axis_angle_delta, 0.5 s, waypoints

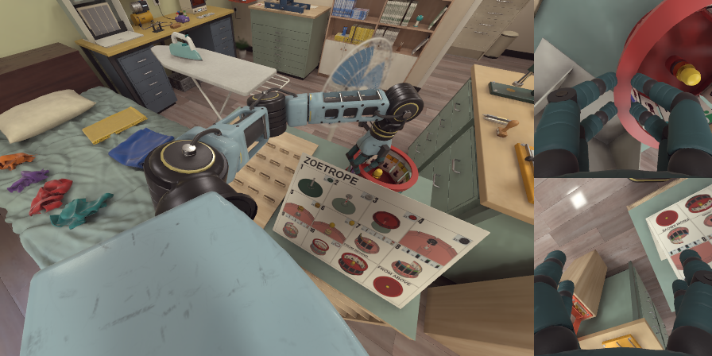R 418 -217 355, 0 0 -100, 0 100 0, 112, tips 19 -66 131, 19 66 131, -19 66 131, -19 -66 131. L 545 225 174, -1 1 -100, 93 -37 -1, 10, tips 18 14 130, 19 -12 131, -19 -12 131, -19 14 131. Base. Head 59 54. Camera 93 62 624, 30 50 -81, 85 -52 0

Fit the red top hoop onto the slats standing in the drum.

right position: 0.0 0.1 0.0; rotation: -0.18 -0.96 -0.22 0.1; index: 0.0 0.0 0.0
left position: 0.1 -0.2 -0.7; rotation: -0.44 -0.51 -0.74 0.6; gripper: 0.0; thumb: 0.0 -2.6 -1.4; index: 0.0 3.8 -2.7; middle: 0.0 3.8 -2.7; ring: -0.1 -3.6 -2.4
base: 0.0 0.0 0.0
head: -0.1 -0.1
